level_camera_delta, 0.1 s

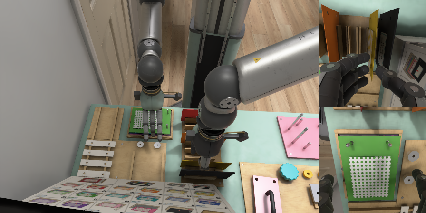R -36 718 465, -1 100 -3, 2 -3 -100, 126, tips 0 -76 145, 23 102 130, 0 73 147, -23 100 132. L 109 628 271, 0 100 2, -7 2 -100, 9, tips 0 14 145, 23 -14 146, 0 -13 147, -23 -14 146. Base. Camera 783, -1 82 58, 100 2 0

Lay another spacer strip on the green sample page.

R469491487500478500499t500500500i500500500m500501500r500503497 L476521504492500500493t500496499i500502500m500502500r500502500 B500500500
